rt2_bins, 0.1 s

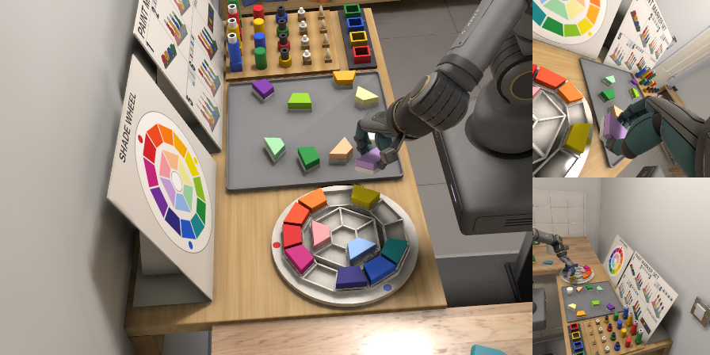R 336 150 93, 0 -1 -100, 55 -84 0, 24, tips 13 22 104, 17 58 105, 4 59 105. Base. Camera 468 880 865, 5 -67 -74, -100 2 -8

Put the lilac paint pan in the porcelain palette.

0 133 137 127 128 128 160 227 128 129 127 128 128 127 128 128 128 128 128 128
